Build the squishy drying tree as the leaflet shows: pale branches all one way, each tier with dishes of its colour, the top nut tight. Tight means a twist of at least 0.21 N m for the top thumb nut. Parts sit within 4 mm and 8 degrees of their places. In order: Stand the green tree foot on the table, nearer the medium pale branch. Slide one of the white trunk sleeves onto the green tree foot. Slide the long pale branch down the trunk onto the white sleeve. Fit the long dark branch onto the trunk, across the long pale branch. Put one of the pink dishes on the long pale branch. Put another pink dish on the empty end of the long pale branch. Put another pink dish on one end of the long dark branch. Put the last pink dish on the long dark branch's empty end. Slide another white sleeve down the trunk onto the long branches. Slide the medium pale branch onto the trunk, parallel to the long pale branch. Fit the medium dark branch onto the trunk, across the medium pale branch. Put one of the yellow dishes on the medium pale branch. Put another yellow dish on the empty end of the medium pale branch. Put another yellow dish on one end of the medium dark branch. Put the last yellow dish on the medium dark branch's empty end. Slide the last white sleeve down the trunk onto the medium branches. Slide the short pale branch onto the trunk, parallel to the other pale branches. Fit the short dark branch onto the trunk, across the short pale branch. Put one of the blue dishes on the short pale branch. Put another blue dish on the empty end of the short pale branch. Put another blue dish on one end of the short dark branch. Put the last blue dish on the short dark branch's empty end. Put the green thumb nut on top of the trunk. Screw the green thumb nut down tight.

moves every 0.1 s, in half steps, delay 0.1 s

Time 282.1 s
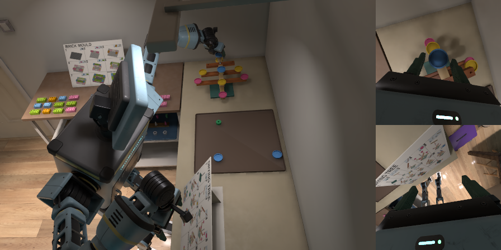C549 R461721342500600500461500408110e404690297 L514759616526587543585500448062e432693559

L533470437500512498500
L555484419500520498500
L567500410500524500500
L568510408502524500500e529514500
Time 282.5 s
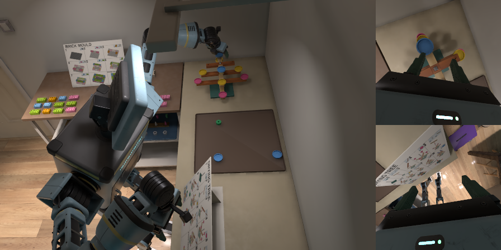C549 R461721342500600500461500408110e404690297 L520752603531586540580499440062e431689558

L566518407500526498500
L564522405500528498500
L562526404500528500500
L560530404500528500500
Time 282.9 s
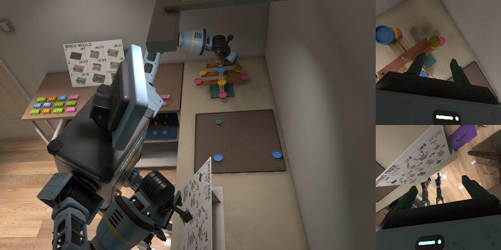C549 R461721342500600500461500408110e404690297 L534755582538586535567500426062e438692558

L556532403500528500500
L552534402498526500500
L550536402498526498500
L548538402500528498500
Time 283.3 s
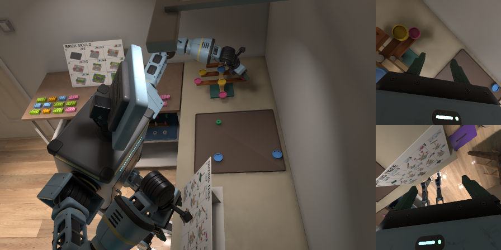C549 R461721342500600500461500408110e404690297 L547762561544586526550500414062e447701558

L547538399500528500500
L545540399500526500500
L541542400500526500500e549636469
L539542398498526500500e548610457
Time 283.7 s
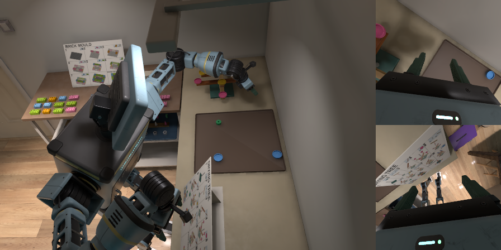C549 R461721342500600500461500408110e404690297 L556770540549586517532500405062e457725556

L538538395500524500500
L534544395500522500500
L533542397500522500500
L531542398500520500500
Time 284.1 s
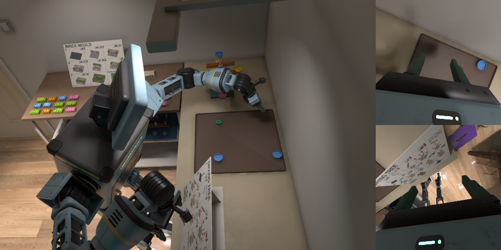C549 R461721342500600500461500408110e404690297 L564780518550586507515500401062e467745545

L527542397500518500500
L525542397500516500500
L525540397500514500500
L525538397500512500500
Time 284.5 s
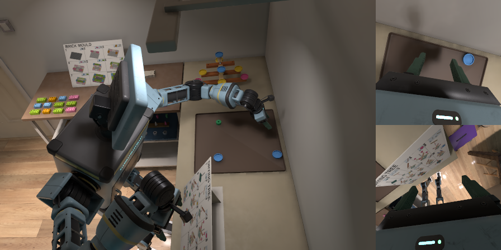C549 R461721342500600500461500408110e404690297 L570789495550586501501500400062e476755531

L522534402
L518530412
L515522427
L511516445500498498500
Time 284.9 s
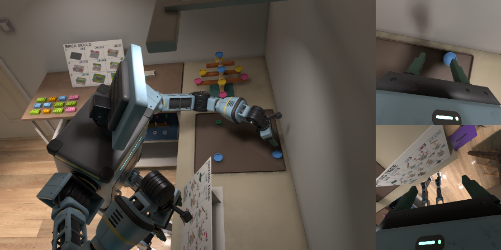C549 R461721342500600500461500408110e404690297 L575797474550587498495500400062e483761516

L508510463500496498500
L505506476
L504500489
L501500496
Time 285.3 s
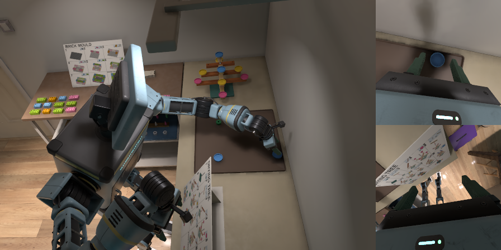C549 R461721342500600500461500408110e404690297 L577800465550586499497501400062e486762508

hold
hold
hold
L498516500
L498532500
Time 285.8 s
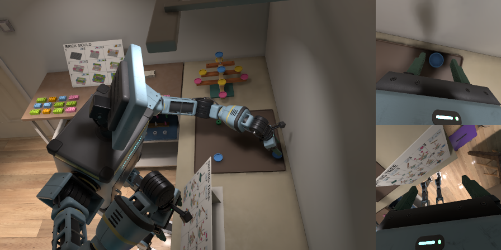C549 R461721342500600500461500408110e404690297 L577800465550586499497500400062e486762508

L498548500
L500556502
L500552502
L500534500
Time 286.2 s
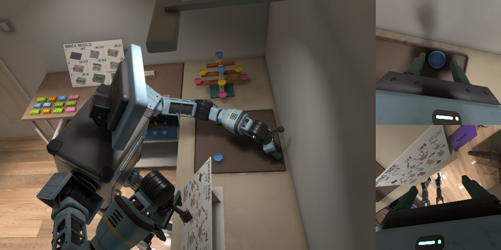C549 R461721342500600500461500408110e404690297 L577809465550587499497501400062e485765507

L500518498
L498508500
L500502500
hold
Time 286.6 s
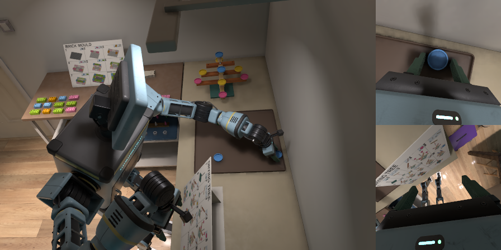C549 R461721342500600500461500408110e404690297 L577814464550586499497501400062e484767506

hold
L500500500498500500477
hold
hold
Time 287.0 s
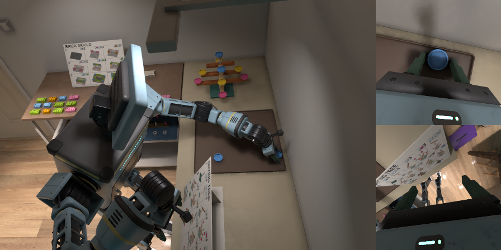C549 R461721342500600500461500408110e404690297 L577814465550586499497500400062e484767506

hold
hold
hold
L500484500
L500468502
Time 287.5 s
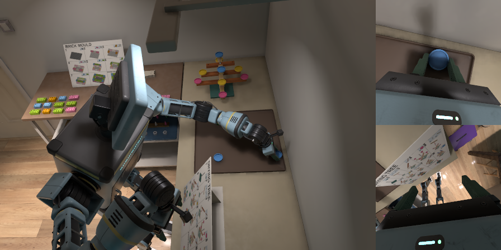C549 R461721342500600500461500408110e404690297 L577814465550586498497500400047e484767506

L495444515500494500500
L487430534502488502500
L479430563502480502500
L473440584500474500500
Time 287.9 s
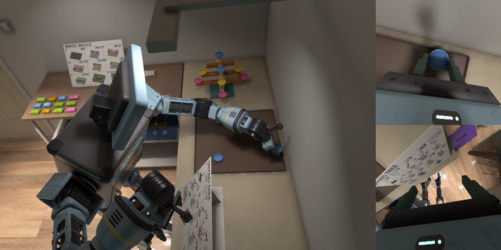C549 R461721342500600500461500408110e404690297 L576803468550586501502500400047e484764510

L468448596500470500500
L467452602500468500500
L467458603500468500500
L465460603500468502500
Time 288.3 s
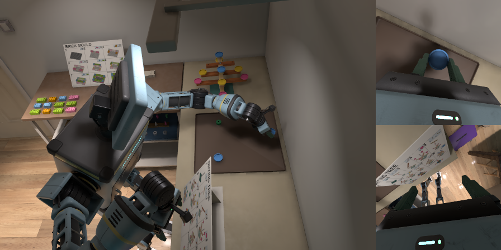C549 R461721342500600500461500408110e404690297 L569791488549586511523500403047e480759524

L465460603500468502500
L464460605502468500500
L464462605502468500500
L465462603500468502500
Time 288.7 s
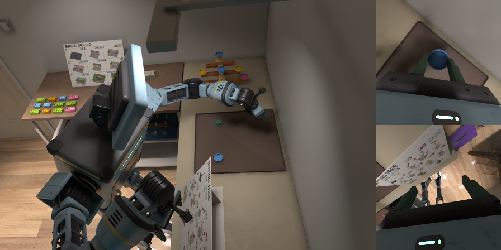C549 R461721342500600500461500408110e404690297 L561782510545586523545500411047e473752537

L465462603500468502500
L465460603500468500500
L462460605502468500500e463450541
L462462605502468500500
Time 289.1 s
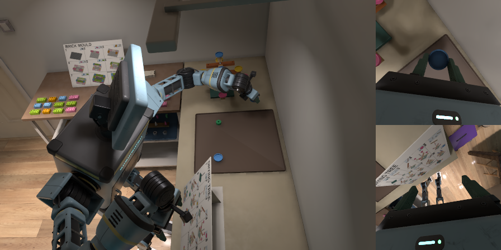C549 R461721342500600500461500408110e404690297 L554774533538587532565500424047e465742548

L464466599500470500500
L465466591500474500500
Re498500500 L465464593500474502500e465362520
L462460596500470500500e470390506
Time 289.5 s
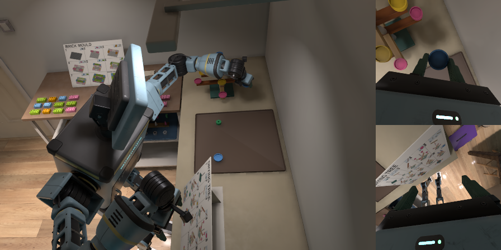C549 R461721342500600500461500408110e404690297 L546766554530586540580500440047e456723556

L459464602500470500500
L460466598500472500500
L463476584500474500500
L468482569500478500500
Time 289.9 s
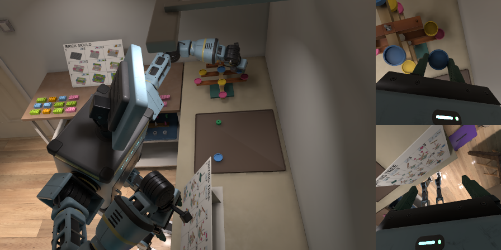C549 R461721342500600500461500408110e403689297 L538758575521587545591500459047e450704557

L475490552502486500500
L482494537502490500500
L490498520
L496498507
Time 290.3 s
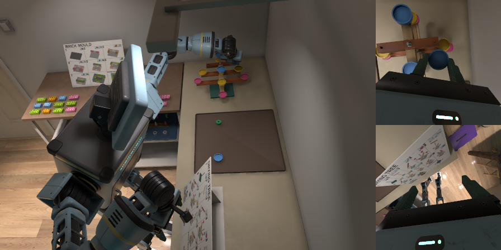C549 R461721342500600500461500408110e403689297 L532755587515587548596500471047e447700557

L500500502500498500500
L500500500
hold
hold
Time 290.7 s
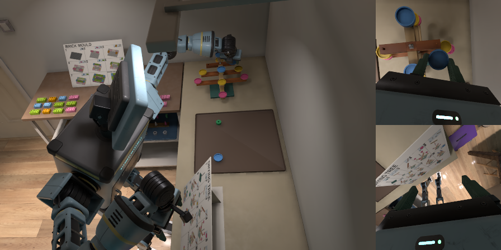C549 R461721342500600500461500408110e403689297 L532755588514587548596500472047e447700557

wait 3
L500500512
L500500529
L503502544
L504502550
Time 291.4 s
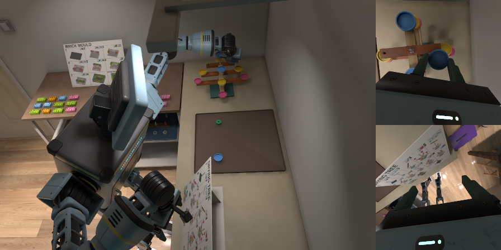C549 R461721342500600500461500408110e403689297 L532755592514587548596500472047e447701557

L502508539
L502514523
L500516510
L500516502
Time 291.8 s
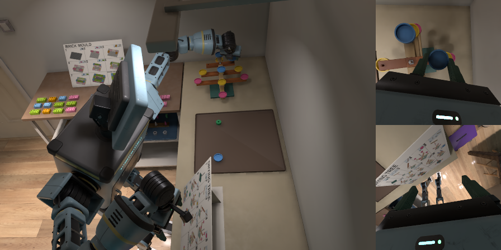C549 R461721342500600500461500408110e403689297 L532758600514587548596500472047e449704558

L500514500
L500514500
L500516500
L500514500
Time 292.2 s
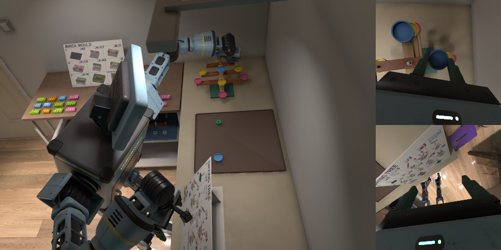C549 R461721342500600500461500408110e403689297 L532761600514587548596500472047e449705558

L500508500
hold
hold
L500500500500500502515
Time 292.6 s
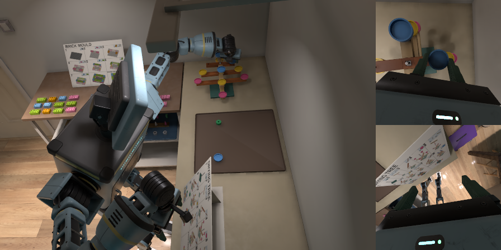C549 R461721342500600500461500408110e403689297 L532762600514587548596500472047e449705558

hold
hold
hold
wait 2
L497488493
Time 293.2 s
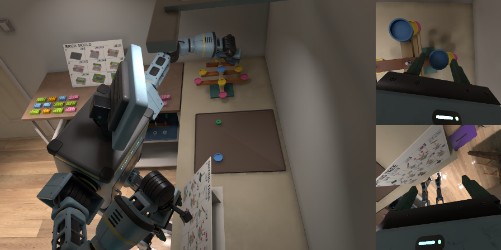C549 R461721342500600500461500408110e403689297 L532762600514587548596500472062e450706558

L497476485
L500466471
L504466458502502498500
L512474433
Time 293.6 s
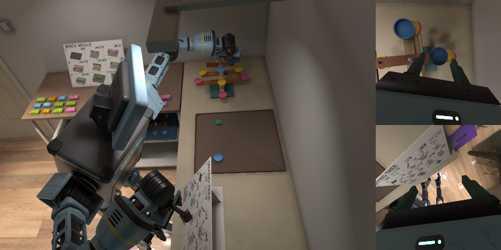C549 R461721342500600500461500408110e403689297 L532758596514587548596500472062e449703557

L519488408502502498500e509504498
L521504394502504498500
L518514391502506498500
L510522392502506500500
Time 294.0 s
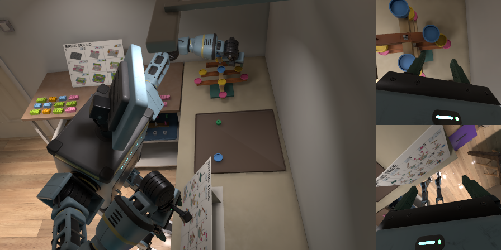C549 R461721342500600500461500408110e403689297 L535755578516585550595500470062e450703557

L503528393500508500500
L500532400500510500500
L497534405500510500500e519530496
L490538406498512500500e520504490
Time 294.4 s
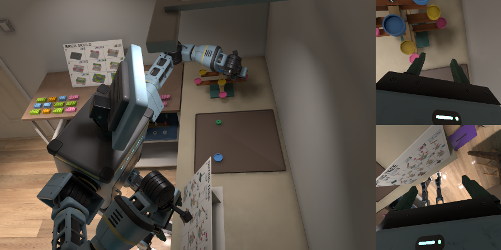C549 R461721342500600500461500408110e403689297 L536760555519585550593500464062e454709556

L487540403498514500500e524482484
L481544400498514500500
L478548400498516502500
L473550401498518502500
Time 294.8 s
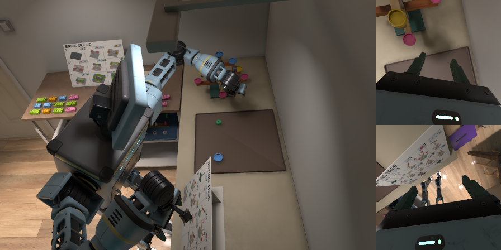C549 R461721342500600500461500408110e403689297 L533769534524585548590500456062e460707553

L470548404498518502500
L468548406498520502500
L466548405498520502500
L462546407498522502500
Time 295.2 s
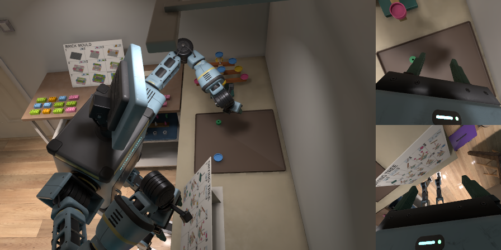C549 R461721342500600500461500408110e403689297 L527780512529585543583501444062e469700544

L457546408496524501500
L456544407496524501500
L453542409498526502500
L451538410498528500500
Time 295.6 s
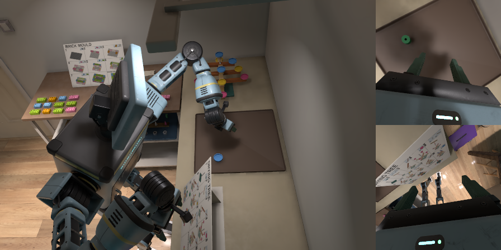C549 R461721342500600500461500408110e403689297 L518790492535586537572500431062e480697531

L450534412498528500500
L454528423500524502500e539532449
L460522437500522502500e529542467
L471516453498518502500e519534475
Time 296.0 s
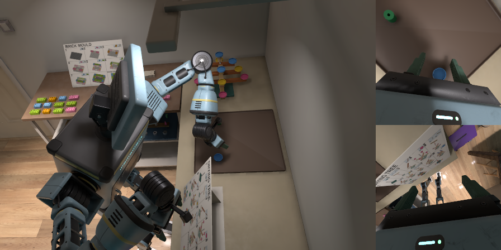C549 R461721342500600500461500408110e403689297 L507797473541586529557500418062e491701516

L478510467498512500500e511530484
L488504479500508500500e507522497
L496500491
hold
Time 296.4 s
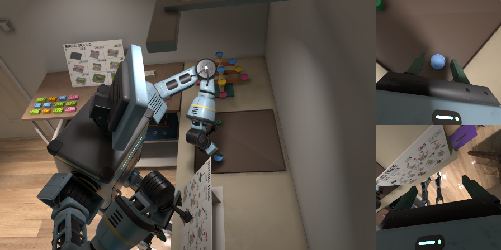C549 R461721342500600500461500408110e403690297 L502800465544587524548500412062e494707512

hold
L500500500
hold
hold
L499514496
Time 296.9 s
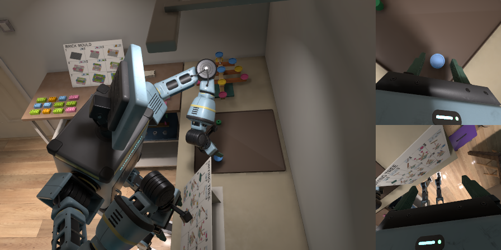C549 R461721342500600500461500408110e403689297 L502800465544587524548500412062e494707512

L500530492
L499548494
L499556496
L498550498
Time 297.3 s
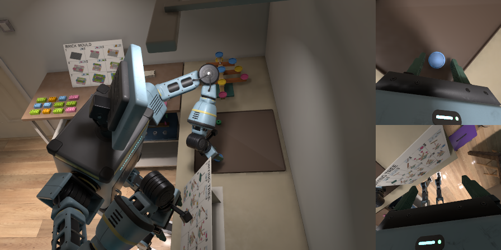C549 R461721342500600500461500408110e403689297 L502808464544587524548501412062e496711509

L500534500
L500520500
hold
hold
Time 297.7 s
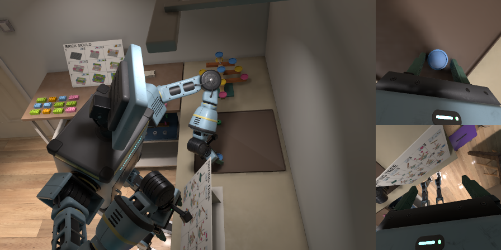C549 R461721342500600500461500408110e403689297 L502814463544587524548500412062e498717505

L500500500498500500477
hold
hold
hold
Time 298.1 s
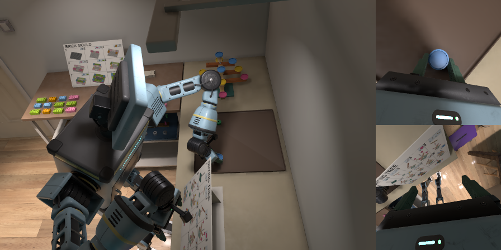C549 R461721342500600500461500408110e403689297 L502814463544587524548500412047e497717506

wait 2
L500486500
L500472502
L507460507
L514454519
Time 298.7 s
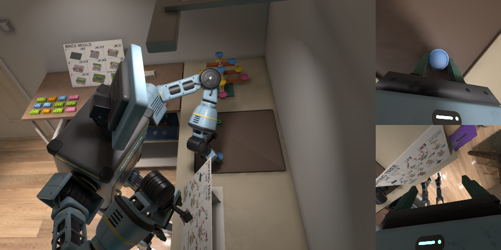C549 R461721342500600500461500408110e403689297 L502811463544587523548499412046e497715507

L529450540500498502500
L540446563499498504500
L543448580499498506500
L537452589
